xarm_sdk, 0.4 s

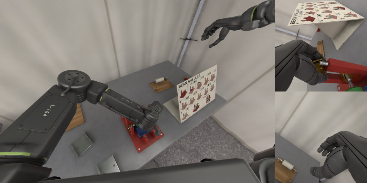R 536 -361 1233, 28 10 -95, 90 32 30, 35, tips 12 15 105, 18 63 105, 3 63 105, -11 64 102, -23 65 92. L 387 -133 905, 39 10 -91, -54 83 -14, 20, tips 7 -23 104, 18 -54 105, 3 -57 106, -13 -56 97, -23 -49 92. Base. Camera 124 -8 1410, 64 -6 -76, -9 -100 0
right.set_servo_cartesian([535.6, -361.0, 1232.9, 162.6, -0.1, 109.6])
right.set_gripper_position(373)
right.move_thumb(12.4, 15.0, 104.5)
right.move_index(17.7, 63.1, 105.4)
right.move_middle(2.9, 63.0, 105.1)
right.move_ring(-10.9, 63.8, 102.0)
right.move_little(-23.3, 65.5, 91.8)
left.set_servo_cartesian([387.3, -133.2, 905.4, -171.1, 22.3, -143.8])
left.set_gripper_position(211)
left.move_thumb(7.0, -22.8, 104.2)
left.move_index(17.7, -53.7, 105.3)
left.move_middle(3.0, -57.0, 106.1)
left.move_ring(-12.8, -56.1, 97.1)
left.move_little(-23.3, -49.4, 91.7)
base.move(0.0, 0.0, 0.0)

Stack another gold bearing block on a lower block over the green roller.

right.set_servo_cartesian([540.6, -361.4, 1230.5, 162.8, -0.2, 109.6])
right.move_thumb(12.5, 15.1, 104.5)
right.move_ring(-10.9, 63.9, 102.0)
right.move_little(-23.3, 65.6, 91.8)
left.set_servo_cartesian([390.6, -133.4, 904.3, -171.3, 22.3, -143.9])
left.set_gripper_position(0)
left.move_thumb(14.4, -47.2, 96.3)
left.move_index(17.1, -41.2, 100.9)
left.move_middle(3.4, -47.7, 103.1)
left.move_ring(-10.5, -61.2, 101.9)
base.move(-0.3, 0.0, 0.0)
